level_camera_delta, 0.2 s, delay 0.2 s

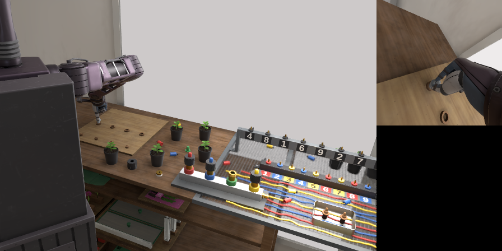R -403 727 1481, 0 100 0, -16 0 99, 2, tips 13 30 105, 13 51 106, 5 37 57, -8 34 51, -17 33 46. Base. Camera 773, 2 45 89, 100 -5 0

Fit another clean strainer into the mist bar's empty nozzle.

R503443495500500500498t500508498i501492497m500500497r500500498l500500498
